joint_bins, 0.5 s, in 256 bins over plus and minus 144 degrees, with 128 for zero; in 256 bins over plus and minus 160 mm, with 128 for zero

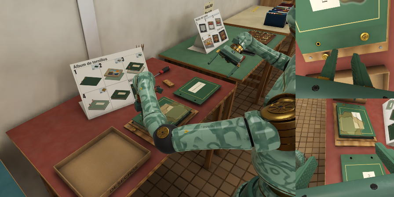R joints 30 55 -7 114 -102 92 -98, 455 -233 1028, 20 81 -55, 93 2 37, 110. L joints 73 30 -58 77 108 -127 150, 577 218 907, 1 0 -100, -92 39 -1, 26. Torso joints 300. Base. Camera 61 764 1554, 55 -61 -57, -75 -66 -3

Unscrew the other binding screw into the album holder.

128 128 128 128 128 128 128 255 126 131 127 139 131 126 122 61 128 128 128 128
